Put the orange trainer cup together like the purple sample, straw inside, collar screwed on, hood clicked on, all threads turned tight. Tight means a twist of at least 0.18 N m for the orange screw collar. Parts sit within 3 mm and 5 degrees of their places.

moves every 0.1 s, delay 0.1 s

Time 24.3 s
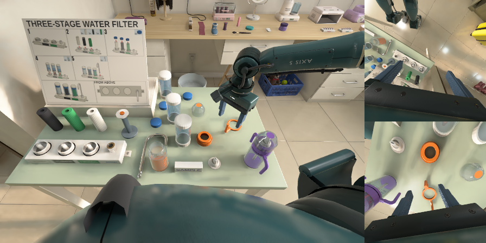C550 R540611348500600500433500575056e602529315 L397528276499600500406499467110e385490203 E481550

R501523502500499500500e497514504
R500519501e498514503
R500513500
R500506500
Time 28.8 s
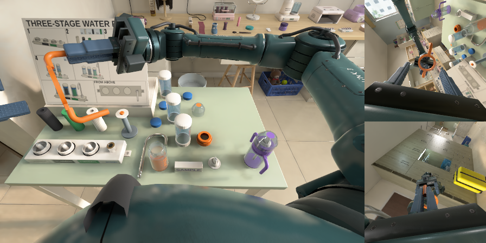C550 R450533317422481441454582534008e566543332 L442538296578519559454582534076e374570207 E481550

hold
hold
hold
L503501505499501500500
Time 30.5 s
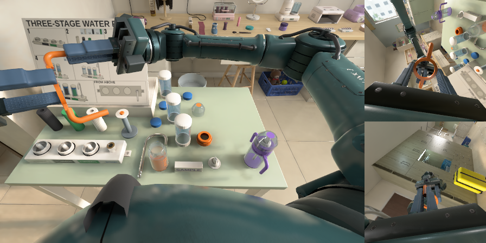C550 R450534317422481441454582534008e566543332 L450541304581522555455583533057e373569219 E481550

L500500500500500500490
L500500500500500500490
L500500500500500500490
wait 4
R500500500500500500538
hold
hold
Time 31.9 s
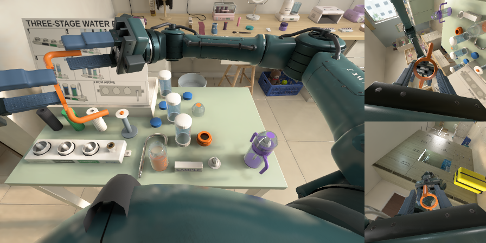C550 R450534317422481441454582534046e566543332 L450541304581522555455583533056e373569219 E481550

hold
R501501501 L499500500
R504501503 L498499499
R510502508 L496499498
R518504514e514497497 L494499496
R525509516502500499500 L495501495500501502500
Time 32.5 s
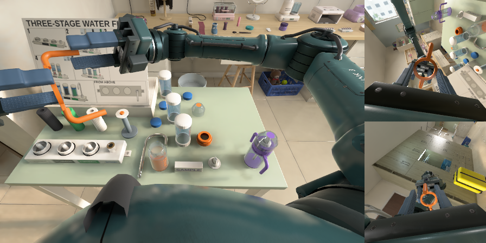C550 R453534320422481441454582534046e570543332 L449540303581522555455583533056e373568217 E481550

R530514514505499497500 L498504496499503505500
R533524507511497492500 L505512499498506511500
R535534498517494487500 L514522503497509518500
R537541492521493484500 L521530506496511524500
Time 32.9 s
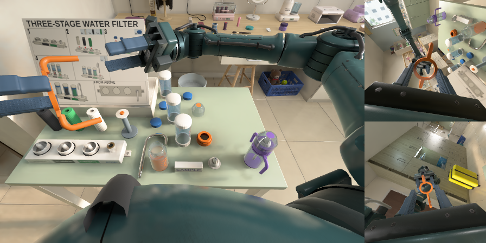C550 R469545324423500436462580546046e580539329 L450546303580537547445576535056e372566224 E481550

R537545490524493482500e520477491 L524533507495513527500
R538546490525492481500e519476490 L525533508495513528500
R539546490525492480500e516478490 L524533508495514528500
R539546491525492480500e516480489 L523533508495514528500
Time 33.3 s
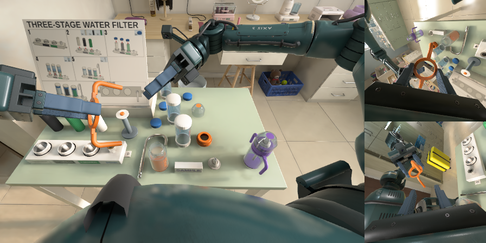C550 R483564320434539436475569568046e588530325 L460559306568567529428555542056e378563251 E481550

R540545492525492481500e514481489 L522532508496513528500
R540545493525492481500 L522531509496513528500
R540544493525493481500 L521530509496514528500
R541545494525493481500 L520529509496513527500
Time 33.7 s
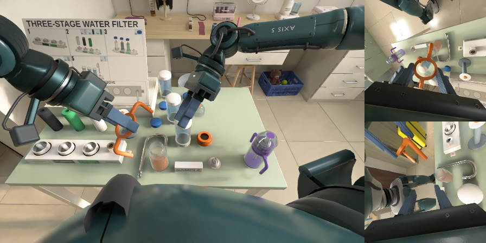C550 R503586317461581456484541590046e595523320 L471575310533594509421522557056e393556275 E481550

R541547495524492480500 L520527508496512526500e542472538
R540548496524492481500e502507500 L516522507496510521500e534465529
R538548496523493482500e503522503 L510515505497507514500e524474518
R531540497520494485500e499522505 L506509503499504507500
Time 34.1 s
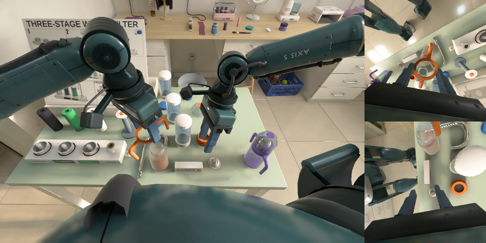C550 R518604315486597482482515597046e596526319 L478584313504600501426503567056e408544288 E481550

R521527499514496490500e497516504 L502503501500502503500
R512515500508498494500e499512502
Re499505501
R501501501501499499500
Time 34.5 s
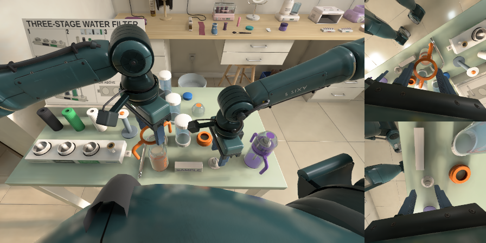C550 R527615314500600500478500598046e596531320 L479585314499600500427500569056e410543289 E481550

hold
R500500500
L500503500
L500508501498500501500
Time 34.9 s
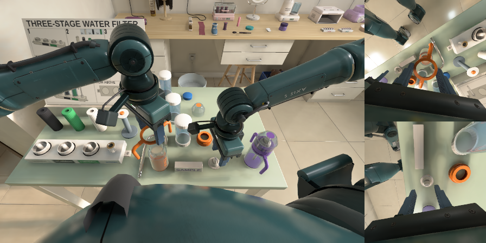C550 R527615314500600500478500598046e596531320 L479585314500600500427500569056e410544288 E481550

L501516503497500502500
L501523504497500503500
L501526504497500503500
L501525502498500502500
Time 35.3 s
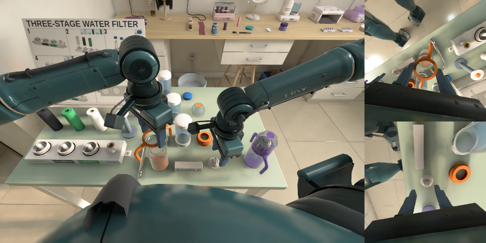C550 R527615314500600500478500597046e596531320 L479593315496600496427500569056e413548289 E481550

L500520501
L500514500
L500508500
hold
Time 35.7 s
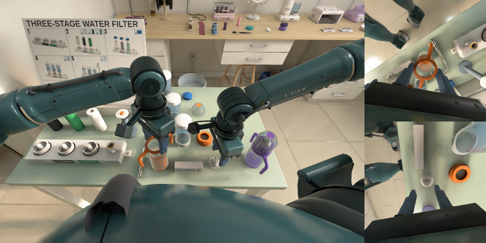C550 R527615314500600500478500597046e596531320 L479602315495600494427500569056e413551289 E481550

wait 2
L500500500
L500502501
L500504501
L500505500
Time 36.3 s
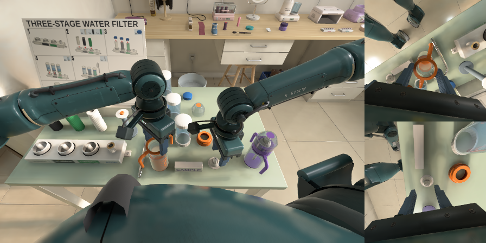C550 R527615314500600500478500598046e596531320 L479602316495600494427500569056e413552289 E481550

L500505500
L500505500
L500505500
L500506500
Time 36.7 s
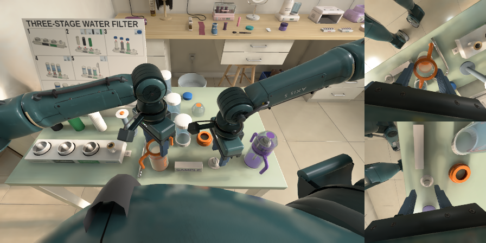C550 R527615314500600500478500598046e596531320 L479605316495600494427500569056e413553289 E481550

L500506500
L500505500
L500505500
L500505500
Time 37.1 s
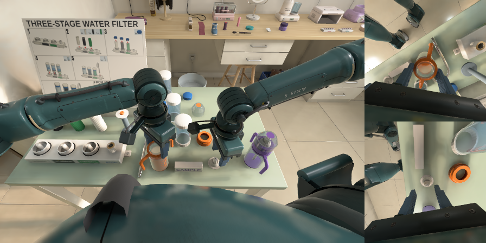C550 R527615314500600500478500598046e596531320 L479607316495600494427500569056e414554288 E481550

L500505500
hold
hold
L500500500500500500515
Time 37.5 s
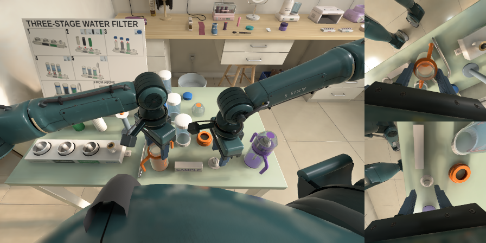C550 R527615314500600500478500598046e596531320 L479609316495600494427500569056e414555288 E481550

hold
hold
hold
hold
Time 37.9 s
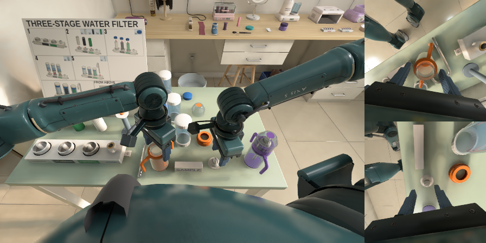C550 R527615314500600500478500597046e596531320 L479609316495600494427500569071e414555288 E481550

hold
L500493500500500500489
L499485501
L496477504
L490473509e494481501
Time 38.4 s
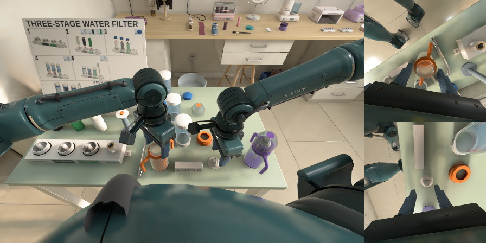C550 R527615314500600500478500598046e596531320 L479604316495600495427500569060e413552289 E481550

L479478522501501499500
L469487534502502498500
L461494541502503498500
L458496544502503498500
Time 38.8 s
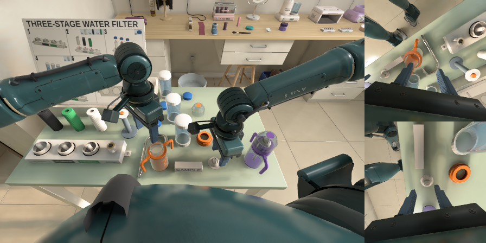C550 R527615314500600500478500598046e596531320 L468596327497600496429500570060e407547287 E481550

L458497545502503498500
L461498542503502498500
L471499531503502499500
L481499520
